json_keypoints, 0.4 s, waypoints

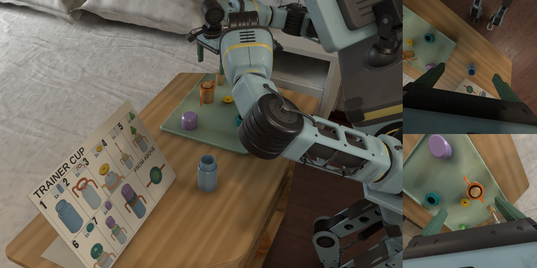R 581 -398 178, 0 0 -100, 77 -64 0, 110. L 431 12 342, -7 -11 -99, -13 99 -10, 110. Base. Camera 383 963 996, 13 -76 -64, -99 -17 0
{"right": {"points": [581.2, -397.3, 298.4, 531.1, -355.9, 178.4, 630.8, -439.3, 178.4]}, "left": {"points": [439.2, 24.5, 460.7, 422.6, 76.0, 335.4, 439.4, -52.3, 347.9]}, "base": [0.0, 0.0, 0.000]}

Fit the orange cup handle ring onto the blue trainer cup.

{"right": {"points": [589.3, -401.6, 242.0, 539.5, -360.2, 121.8, 639.2, -443.7, 122.2]}, "left": {"points": [451.1, 84.7, 421.2, 409.9, 106.9, 293.0, 455.9, -10.7, 323.8]}, "base": [-0.1, 0.0, 0.000]}
